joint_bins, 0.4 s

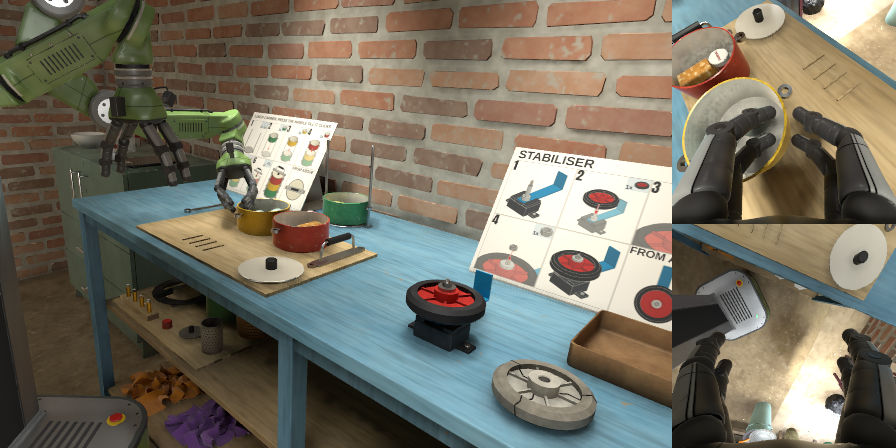R joints -13 -54 96 77 109 162 143, 368 -122 219, 2 4 -100, 93 -38 1, 126, tips 18 -74 147, 18 74 147, -18 74 147, -18 -74 147. L joints 29 -20 64 45 84 -121 19, 472 223 74, 20 -66 -73, -98 -13 -15, 18, tips 18 17 146, 18 -17 146, -18 -17 147, -18 17 146. Torso joints 744. Base. Camera 688 -965 396, 3 95 -29, 100 -2 4

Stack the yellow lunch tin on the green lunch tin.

128 128 128 128 128 128 128 255 128 128 128 128 128 128 128 128 128 128 128 128 128 133 118 125 123 136 118 35 128 128 128 128 128 128 128 128 128 128 128 128 128 128 128 128
